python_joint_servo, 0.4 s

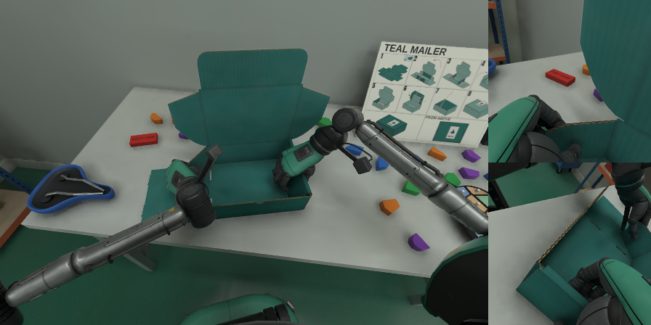R joints 20 51 -19 108 81 -84 -64, 405 -236 28, 1 -10 -99, -2 99 -10, 28, tips 15 27 124, 20 70 125, 4 69 125, -12 71 121, -28 67 109. L joints 43 27 -74 110 -16 -90 138, 505 24 39, 58 -34 -74, -60 -79 -10, 3, tips 19 -43 120, 16 -61 125, 4 -61 125, -13 -62 123, -28 -59 110. Torso joints 242. Base. Head -13 44. Camera 133 -19 508, 61 -16 -78, -22 -97 3
right.servo_j([0.349, 0.893, -0.333, 1.888, 1.409, -1.474, -1.118])
right.gripper.move(0.028)
right.move_thumb(0.015, 0.027, 0.124)
right.move_index(0.020, 0.070, 0.125)
right.move_middle(0.004, 0.069, 0.125)
right.move_ring(-0.012, 0.071, 0.121)
right.move_little(-0.028, 0.067, 0.109)
left.servo_j([0.757, 0.469, -1.300, 1.916, -0.284, -1.577, 2.402])
left.gripper.move(0.003)
left.move_thumb(0.019, -0.043, 0.120)
left.move_index(0.016, -0.061, 0.125)
left.move_middle(0.004, -0.061, 0.125)
left.move_ring(-0.013, -0.062, 0.123)
left.move_little(-0.028, -0.059, 0.110)
torso.move(0.242)
base.move(0.000, 0.000, 0.000)
head.move(-0.225, 0.767)

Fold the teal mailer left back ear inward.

right.servo_j([0.345, 0.895, -0.332, 1.892, 1.410, -1.473, -1.117])
right.gripper.move(0.011)
right.move_thumb(0.016, 0.041, 0.120)
right.move_index(0.020, 0.060, 0.124)
right.move_middle(0.004, 0.064, 0.124)
right.move_little(-0.028, 0.065, 0.109)
left.servo_j([0.755, 0.470, -1.301, 1.924, -0.291, -1.582, 2.402])
left.gripper.move(0.007)
left.move_thumb(0.018, -0.041, 0.120)
left.move_index(0.016, -0.062, 0.125)
left.move_middle(0.004, -0.062, 0.125)
left.move_ring(-0.012, -0.065, 0.122)
left.move_little(-0.028, -0.061, 0.110)
